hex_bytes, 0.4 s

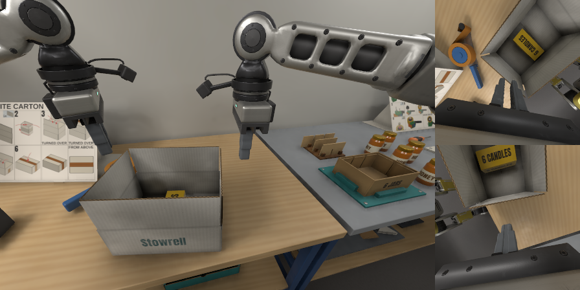R 59 190 291, 0 100 0, -4 0 100, 0. L -238 168 286, -1 100 8, 51 8 -86, 13. Base. Camera 423, 0 50 86, 100 0 0

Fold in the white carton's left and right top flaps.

88F80385E800800800FF963A78091B72E7E7CC2FF9800800800
